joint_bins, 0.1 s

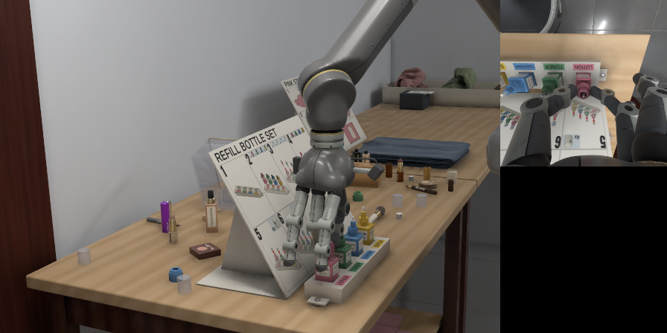R joints -56 39 0 96 -13 52 -45, 382 482 102, 0 0 -100, 5 100 0, 20, tips 0 -23 176, 30 95 176, 0 20 178, -30 95 176. Torso joints 749. Base. Camera -64 1630 543, 45 -86 -24, -89 -46 -3

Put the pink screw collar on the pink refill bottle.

122 128 120 128 135 128 158 26 128 122 130 128 128 128 128 137 130 128 128 128 128 128 128 128
